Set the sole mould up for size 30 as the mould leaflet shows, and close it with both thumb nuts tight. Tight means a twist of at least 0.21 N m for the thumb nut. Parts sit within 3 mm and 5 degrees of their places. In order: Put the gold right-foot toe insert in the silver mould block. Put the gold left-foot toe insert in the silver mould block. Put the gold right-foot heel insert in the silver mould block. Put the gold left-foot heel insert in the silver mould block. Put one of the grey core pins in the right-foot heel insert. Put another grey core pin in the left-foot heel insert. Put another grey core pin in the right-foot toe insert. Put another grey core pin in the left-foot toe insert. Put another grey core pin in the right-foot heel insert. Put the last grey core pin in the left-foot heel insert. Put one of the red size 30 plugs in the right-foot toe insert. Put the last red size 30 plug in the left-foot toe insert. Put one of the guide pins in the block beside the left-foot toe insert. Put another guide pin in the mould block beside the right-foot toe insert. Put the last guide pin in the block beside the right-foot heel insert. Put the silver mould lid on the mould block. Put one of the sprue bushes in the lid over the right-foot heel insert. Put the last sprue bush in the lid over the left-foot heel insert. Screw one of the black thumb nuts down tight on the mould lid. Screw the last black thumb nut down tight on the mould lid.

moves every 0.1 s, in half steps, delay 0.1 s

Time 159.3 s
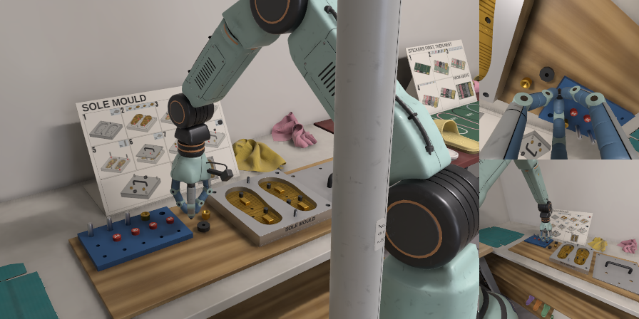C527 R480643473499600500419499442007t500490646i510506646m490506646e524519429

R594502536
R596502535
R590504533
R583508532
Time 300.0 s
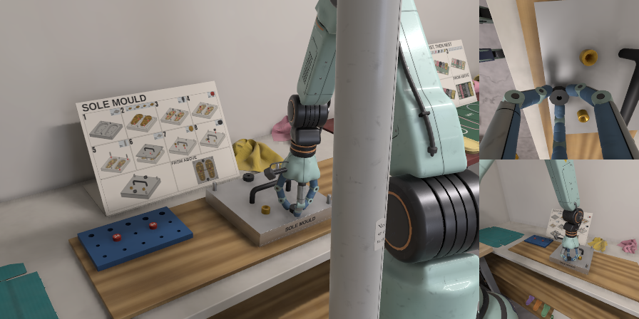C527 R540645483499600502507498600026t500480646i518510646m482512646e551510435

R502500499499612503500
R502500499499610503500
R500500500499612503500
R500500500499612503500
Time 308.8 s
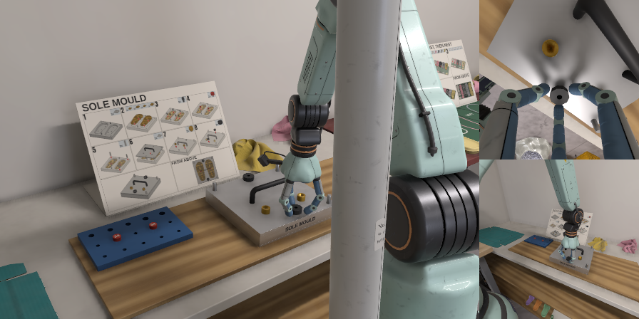C527 R540645482498600502559499581036t500474647i522514647m477513646e551510435

R500500500501390497500
R500500500501388497500
R500500500501390497500
R500500500501388497500
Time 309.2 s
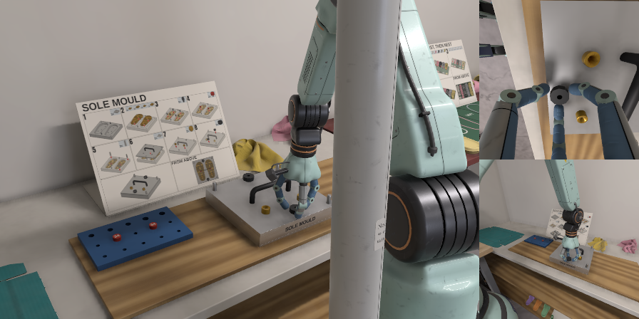C527 R540645482499600502480498598036t500474647i522514647m477513646e551510435

R500500500501390497500
R500500500501390497500
R500500500502390499500
R500500500502392499500
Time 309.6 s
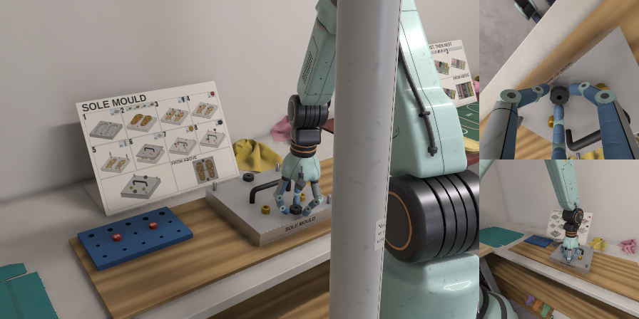C527 R540645482499600502414498551036t500474647i522514647m477513646e551510435

R500500500501390497500
R500500500501388497500
R500500500501390497500
R500500500501392497500
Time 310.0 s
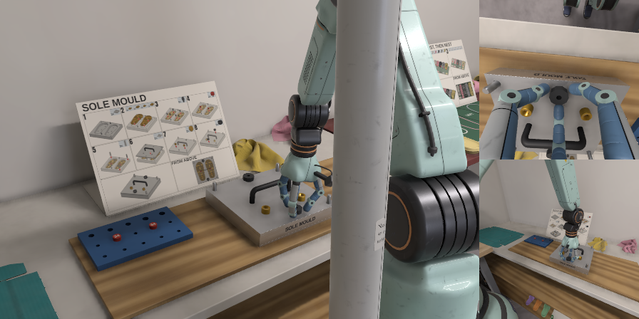C527 R540645482498600502404499471036t500474647i522514647m477513646e551510435

R500500500501390497500
R500500500502390499500t500505500i496497500m504498500
R500500500502390499500
R500500500503398497500t500505500i496497500m504498500
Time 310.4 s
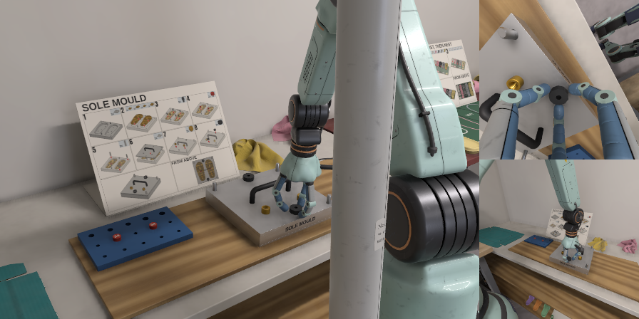C527 R540645482498600502456501410033t500476647i521512647m478512646e551510435

R500500500502436499500t500500499i495497500m504498500
R499500498500476500500t500499500i495497500m500501500
Rt500506498i494496497m506497497
Rt500512496i490494494m511494494
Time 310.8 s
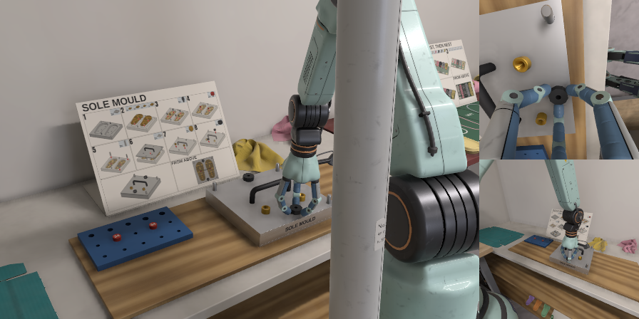C527 R540645482499600502494502400029t500476647i518510648m480511647e551510435

R499500503500508500500i490494494m511493495
R500500500500548500500
R500500500499588503500
R500500500499608503500t500511496i489493494m510491495
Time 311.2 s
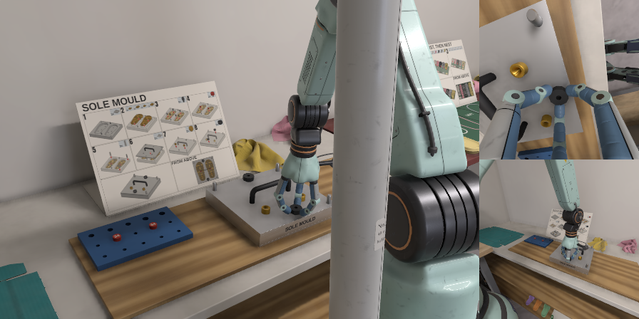C527 R540646482499600502470502405026t500479647i517510646m482512646e551510435

R500498500499610503500t500512495i487492493m512490494
R500498500499610503500t500513494i486491492m513489492
R500500500499612503500t500514494i485491492m514488492
R500500500497610503500
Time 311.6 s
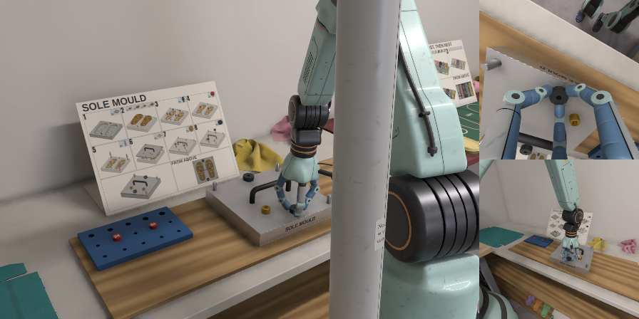C527 R540646482498600503410500457025t500479646i517510646m482512646e551510435

R500498500497610503500t500513494
R500498500498610501500
R500498500498612501500
R500498500499612503500
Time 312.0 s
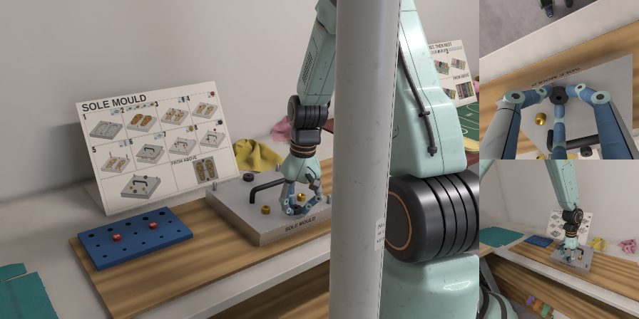C527 R540646482499600502407498537025t500480646i517510646m482511646e551510435

R503498501499614503500m513487492
R502498499499612503500
R502498499499610503500
R502498499499612503500
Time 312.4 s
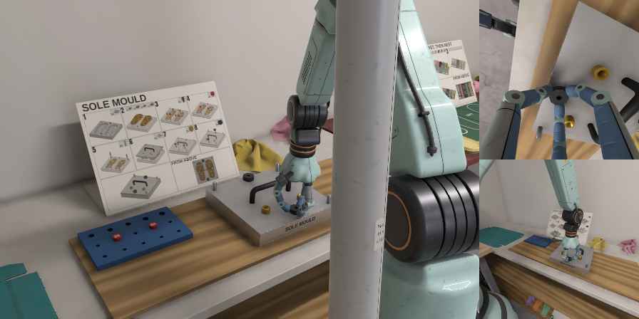C527 R540646482499600502466498594025t500480646i517510646m482511646e551510435

R502498499499612503500
R502498499499610503500
R502498499499612503500i485490491m513486492
R502498499499612503500
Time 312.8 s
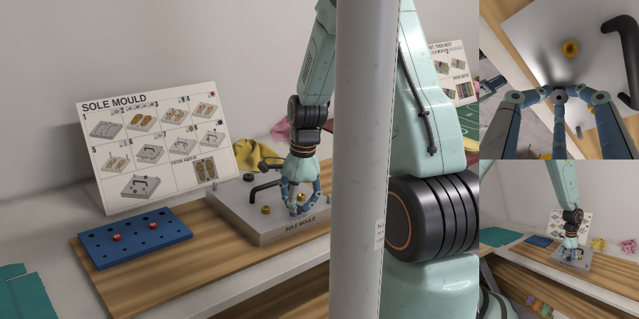C527 R540646483499600502546499589025t500479646i517510646m482511646e551510435

R501498497499612503500
R501498497499614503500
R501498497499612503500
R501498497499610503500m512486492
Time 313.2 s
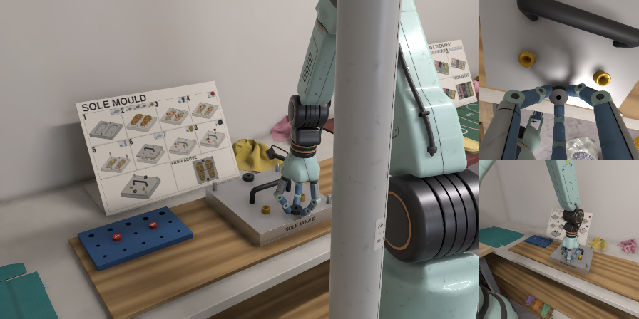C527 R540646483498600502597501525025t500479646i517510646m482511646e551511435

R501498497499612503500
R499498498498610501500
R499498498498610501500t500510496i489493494m510491495
R499498498499610503500t500504499i496498499m503497499
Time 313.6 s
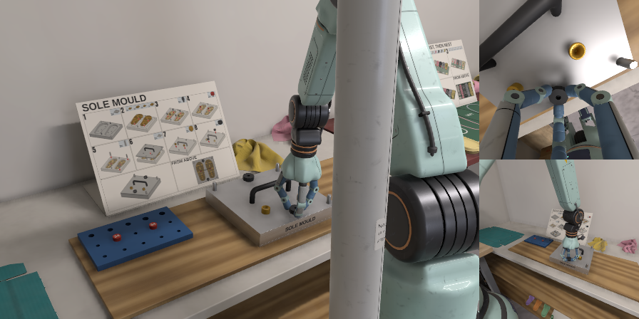C527 R540646483499600502584502445025t500479646i517510646m481510646e551511435

R499498498499602503500t500499500i501501500m499501500
R498498501500562500500t500497500i503502500m497501500
R498500501500512500500t500496499i503502499m496501499
R498502501500454500500m497501500
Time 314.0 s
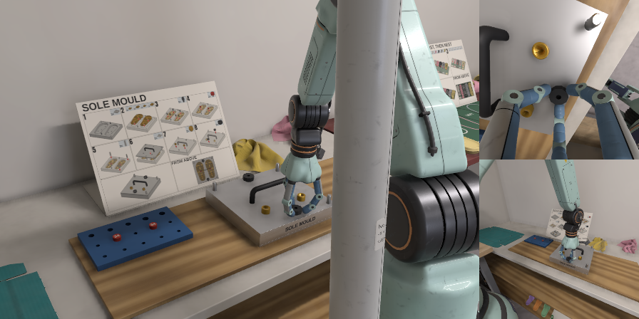C527 R540646483498600502540503409031t500476647i520511647m479512646e551510435

R500502500501412497500i501501500m499500500
R500500500503392497500i502501500m500501500
R500500500501388497500m500501500
R500500500501390497500
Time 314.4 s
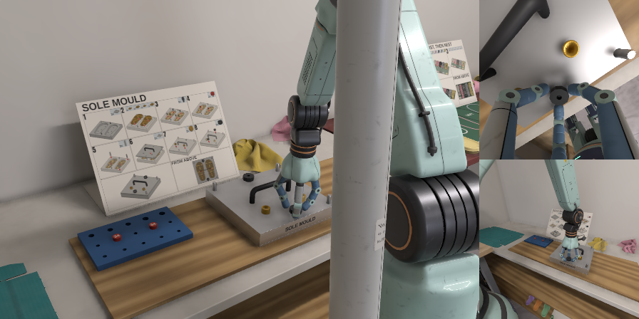C527 R540646483499600503587502451035t500474646i522512646m478512646e551510435

R500500500501390497500i501501501
R500500500502390499500
R500500500502388499500
R502500499501390497500
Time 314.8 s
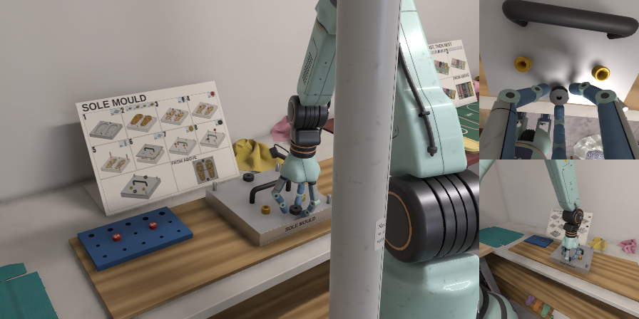C527 R540646483498600502595501531037t500474646i523513647m478513646e551511435

R500500500501390497500
R500500500501388497500
R500500500501388497500
R500500500501388497500
